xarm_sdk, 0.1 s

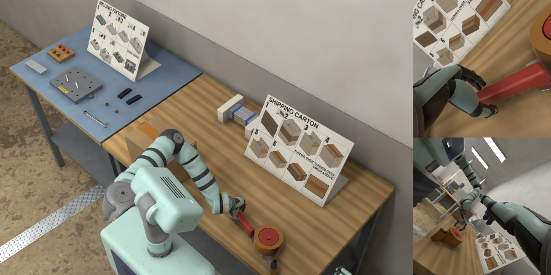R 402 -350 194, 1 71 -70, 0 70 71, 0, tips 54 80 67, 19 68 88, 4 71 93. L 454 132 37, 0 1 -100, -99 -15 0, 44, tips 12 -11 105, 17 -67 105, 3 -67 105. Base. Camera -345 -603 1643, 46 51 -73, 71 -71 -5
right.set_servo_cartesian([401.8, -349.5, 194.2, 134.8, 0.1, 179.7])
right.set_gripper_position(0)
right.move_thumb(53.9, 80.3, 67.1)
right.move_index(19.1, 67.8, 88.1)
right.move_middle(3.9, 70.9, 93.1)
left.set_servo_cartesian([454.3, 132.3, 36.8, -179.8, 0.4, -81.4])
left.set_gripper_position(463)
left.move_thumb(11.9, -10.7, 104.6)
left.move_index(17.1, -67.2, 105.4)
left.move_middle(3.4, -67.2, 105.1)
base.move(0.0, 0.0, 0.0)

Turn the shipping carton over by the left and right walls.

right.set_servo_cartesian([401.7, -349.6, 194.2, 134.8, 0.1, 179.7])
right.move_thumb(53.8, 80.3, 67.2)
right.move_index(19.1, 67.9, 88.1)
right.move_middle(3.6, 70.3, 92.9)
left.set_servo_cartesian([453.8, 132.8, 37.4, -179.8, 0.4, -81.4])
left.set_gripper_position(464)
left.move_thumb(12.0, -10.6, 104.7)
left.move_index(16.4, -67.1, 105.2)
left.move_middle(3.4, -67.3, 105.0)
base.move(0.0, -0.2, 0.0)
